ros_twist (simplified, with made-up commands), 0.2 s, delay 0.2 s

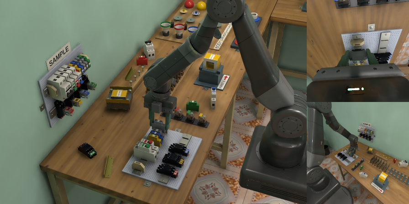R 497 35 67, 0 14 -99, -100 1 0, 51. Base. Camera 62 1037 1058, 32 -71 -63, -92 -39 -3

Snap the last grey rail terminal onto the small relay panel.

twist: {linear: {x: -0.001, y: -0.002, z: -0.052}, angular: {x: 0.00, y: 0.00, z: 0.00}}
gripper: {position: 0.041}
cmd_vel: {linear: {x: 0.000, y: 0.000}, angular: {z: 0.00}}
